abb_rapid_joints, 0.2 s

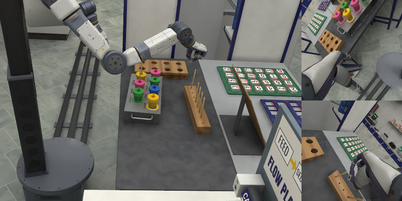R joints 36 20 -12 80 30 -71 -7, 686 -259 198, 7 3 -100, 96 25 8, 0, tips 17 40 104, 21 52 106, 6 45 59, -10 42 53, -22 43 48. L joints 14 36 -61 139 18 -94 37, 267 83 130, -23 18 -96, -78 55 29, 96, tips 15 12 123, 21 -106 124, 4 -106 125, -13 -107 122, -28 -104 102. Torso joints 849. Base. Camera 1 -1544 953, 29 77 -57, 95 -30 7
T_ROB_R: MoveAbsJ [35.8,20.4,-11.9,79.9,30.4,-70.6,-6.5], vmax, fine, tool0;
T_ROB_R: g_MoveTo 0.0;
T_ROB_R: Set_thumb [17.3,39.9,104.5];
T_ROB_R: Set_index [20.5,51.5,106.0];
T_ROB_R: Set_middle [6.4,45.3,59.5];
T_ROB_R: Set_ring [-9.6,42.2,53.3];
T_ROB_R: Set_little [-22.5,42.8,48.0];
T_ROB_L: MoveAbsJ [14.1,36.1,-61.0,138.7,18.1,-94.4,36.9], vmax, fine, tool0;
T_ROB_L: g_MoveTo 96.0;
T_ROB_L: Set_thumb [15.1,12.0,123.1];
T_ROB_L: Set_index [21.1,-105.7,124.2];
T_ROB_L: Set_middle [4.0,-106.2,125.3];
T_ROB_L: Set_ring [-12.6,-106.9,121.5];
T_ROB_L: Set_little [-28.2,-104.4,102.2];
Set_torso [849.2];
Set_base [0.0,0.0,0.0];

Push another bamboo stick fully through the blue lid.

T_ROB_R: MoveAbsJ [36.8,20.1,-12.1,77.0,30.7,-69.1,-7.6], vmax, fine, tool0;
T_ROB_R: g_MoveTo 10.3;
T_ROB_R: Set_thumb [17.3,26.9,106.5];
T_ROB_R: Set_index [19.5,66.5,108.0];
T_ROB_R: Set_middle [6.3,43.3,70.5];
T_ROB_R: Set_ring [-9.6,40.2,66.2];
T_ROB_R: Set_little [-20.5,38.8,59.0];
T_ROB_L: MoveAbsJ [14.1,36.0,-61.0,138.6,18.2,-94.4,36.9], vmax, fine, tool0;
Set_base [0.0,-0.1,0.0];
